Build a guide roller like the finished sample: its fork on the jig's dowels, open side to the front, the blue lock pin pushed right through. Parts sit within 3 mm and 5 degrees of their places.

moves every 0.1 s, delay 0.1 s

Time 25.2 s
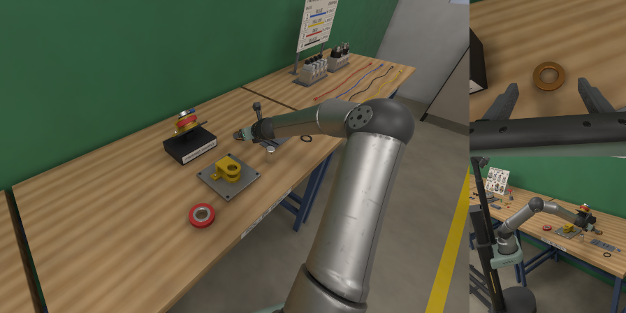C543 R512644436463560571588500547085e565560325 E485542

R500500500
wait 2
R499500500500502500500
R499501501500504500500
R498502502500507500500
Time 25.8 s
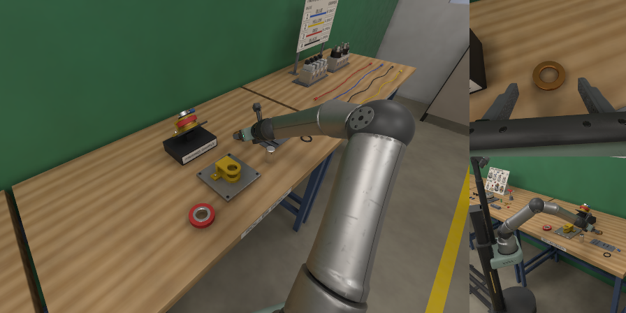C543 R512645436464560571589500546085e566561325 E485542

R497504504500509500500e503507505
R494508509500509501500e501513512
R493512515500508501500e497517517
R493513517500505500500e494518517
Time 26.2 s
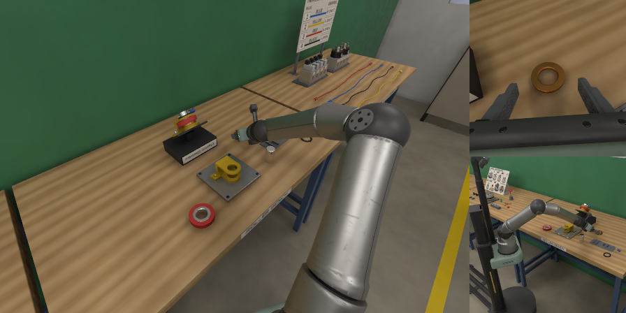C543 R510647439472560575594500535085e566565328 E485542

R494512516e494516515
R497510512
R497507508
R499503504
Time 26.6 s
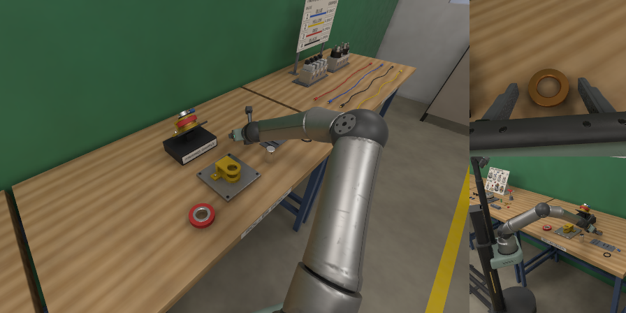C543 R508652445475560576595500531085e564571335 E485542

hold
hold
R501500500500500500460
R500500500500500500460
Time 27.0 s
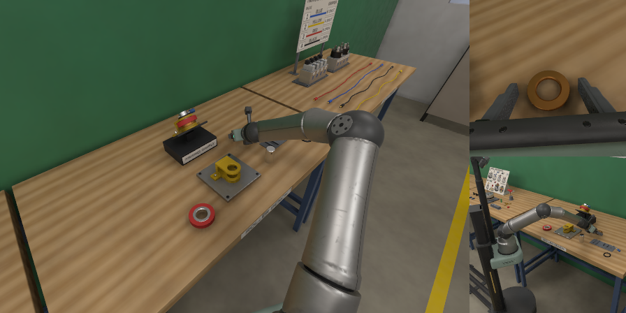C543 R507653446475560576595500531085e564572335 E485542

R500500500500500500460
R500500500500500500490
R500500500500500500490
R500500500500500500490
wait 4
R500493500
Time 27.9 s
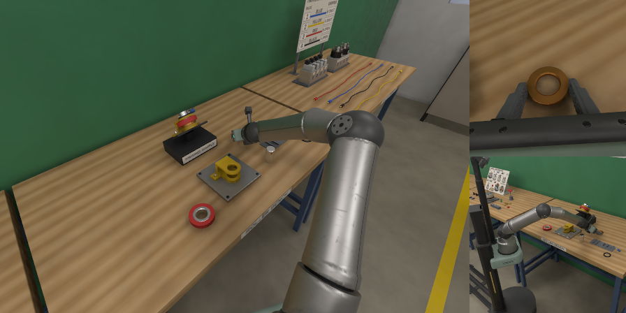C543 R507653446475560576595500531059e564572335 E485542

R500485500
R500472499
R501464497e470465482
R500467493500499500500e473468481
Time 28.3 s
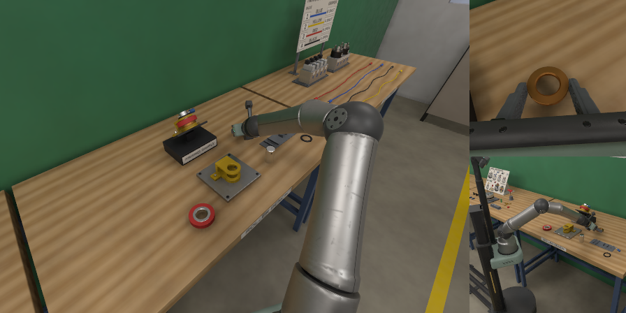C543 R508644446475560576595501531059e559566332 E485542

R500479489499498499500e475475482
R502485489500498499500e471478483
R500484488501498500500e469479482
R501484485499498500500e478482482
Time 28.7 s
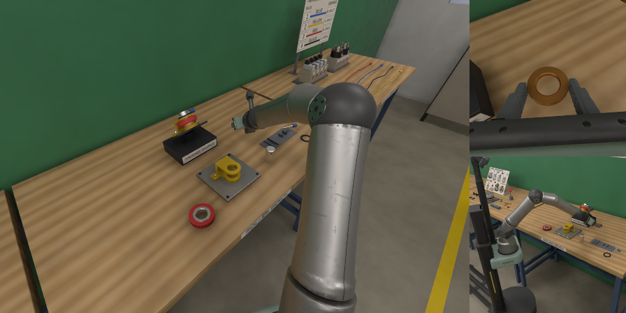C543 R508635442473560575594500534059e547553324 E485542

R503489471498496500500e503483477
R505493456499493500500e523482470
R506496448499491500500e529483467
R504500447499490500500e519483466
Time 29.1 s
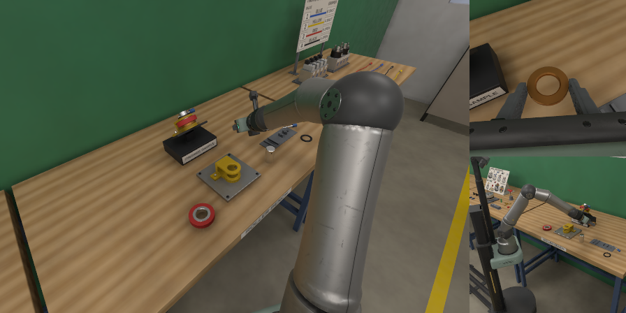C543 R509630427468561572591500541059e546545314 E485542

R503501447499490500500e506483465
R503501447500491500500e497483464
R504501446500491500500
R504501447500491501500
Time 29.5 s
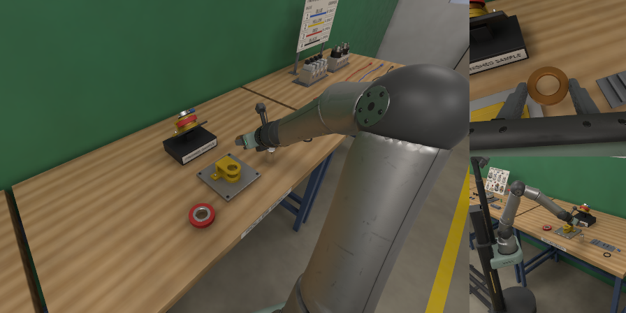C543 R512630404458562567585500553059e551537298 E485542

R504501447500490501500
R504501447500490501500
R503505448500491501500
R502512452501491501500
